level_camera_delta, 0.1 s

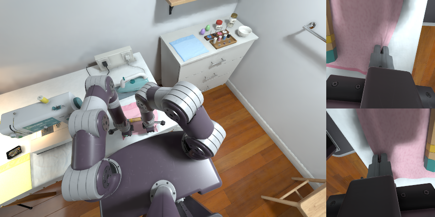R -88 909 289, 0 100 0, -18 0 98, 4. L -236 908 260, 1 100 0, 18 0 -98, 4. Base. Camera 924, 0 89 45, 100 0 0

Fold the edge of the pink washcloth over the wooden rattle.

R502502498499500499501 L500502498499500500496 B500500500
